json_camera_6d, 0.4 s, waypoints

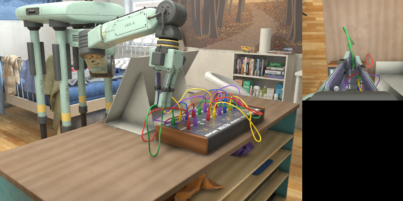R 30 1 862, -11 99 11, -75 -15 64, 11. Base. Camera 368, 0 -97 -24
{"arm": {"position": [0.030, 0.001, 0.862], "rotation": [-0.647, 0.009, -0.762, -0.754, -0.154, 0.639], "gripper": 0.011}, "base": [0.000, 0.000, 0.000]}

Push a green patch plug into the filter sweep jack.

{"arm": {"position": [0.041, 0.016, 0.867], "rotation": [-0.634, 0.014, -0.774, -0.766, -0.151, 0.625], "gripper": 0.010}, "base": [0.000, 0.000, 0.000]}
